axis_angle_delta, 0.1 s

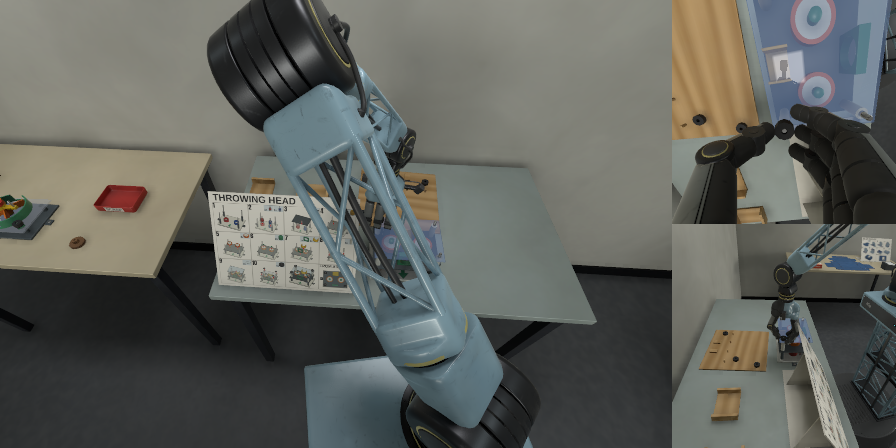R 610 -14 972, 0 0 -100, -92 39 0, 25, tips 0 -24 176, 30 17 177, 0 24 179, -30 18 177. Base. Camera 15 194 1714, 61 -8 -79, -12 -99 0

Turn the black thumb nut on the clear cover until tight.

position: 0.0 0.0 0.0; rotation: -0.30 0.21 0.93 0.2; gripper: 3.5; thumb: 0.0 -0.7 0.0; index: 0.0 0.9 0.0; middle: 0.0 0.4 0.0; ring: 0.0 0.7 0.1
base: 0.0 0.0 0.0
